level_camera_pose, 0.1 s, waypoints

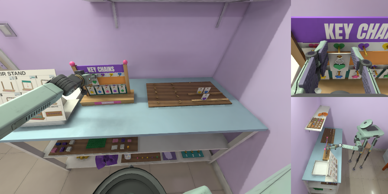R -351 316 563, -6 35 94, 100 0 6, 45. Base. Head -21 42. Camera 552, 0 66 75, 100 0 0
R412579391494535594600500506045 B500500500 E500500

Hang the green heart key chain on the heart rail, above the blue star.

R412579393494535594600500507054 E501500
